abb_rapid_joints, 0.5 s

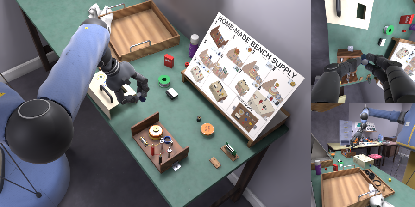R joints 106 47 -115 127 -68 -25 136, 708 -233 178, 43 0 -90, 78 50 37, 9, tips 0 -15 176, 15 17 178, -15 16 178. Torso joints 739. Base. Camera 608 -994 1159, 13 58 -80, 98 -22 0
MoveAbsJ [105.6,47.5,-115.0,127.4,-67.6,-24.5,136.2], vmax, fine, tool0;
g_MoveTo 9.4;
Set_thumb [0.0,-15.4,175.7];
Set_index [15.2,16.8,177.6];
Set_middle [-15.2,16.1,177.7];
Set_torso [738.6];
Set_base [0.0,0.0,0.0];

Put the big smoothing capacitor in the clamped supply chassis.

MoveAbsJ [105.0,48.2,-114.4,105.4,-72.5,-0.7,135.2], vmax, fine, tool0;
g_MoveTo 0.0;
Set_thumb [0.0,-6.2,171.9];
Set_index [15.2,8.1,174.6];
Set_middle [-15.2,8.7,175.3];
